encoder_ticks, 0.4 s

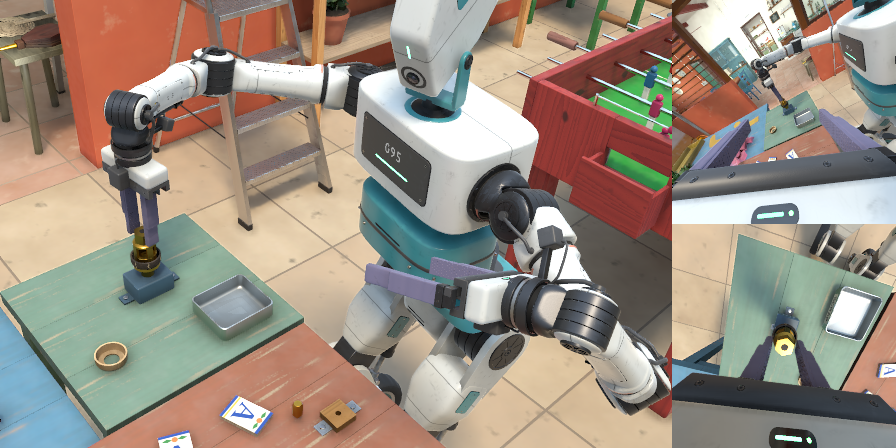R joints 97 31 -83 72 -87 102 24, 557 -203 143, 0 0 -100, -30 95 0, 43. L joints 20 72 28 99 -39 94 -62, 357 320 371, 25 -92 -32, -92 -12 -38, 128. Torso joints 297. Base. Camera 888 910 1051, -45 -65 -61, -85 53 6
3155,2395,1100,2862,1053,3209,2323,43,2280,2868,2370,3175,1606,3123,1343,128,297,0,0,2048

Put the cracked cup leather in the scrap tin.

3168,2401,1079,2865,1071,3194,2950,43,2281,2869,2369,3175,1607,3122,1344,128,297,0,0,2048
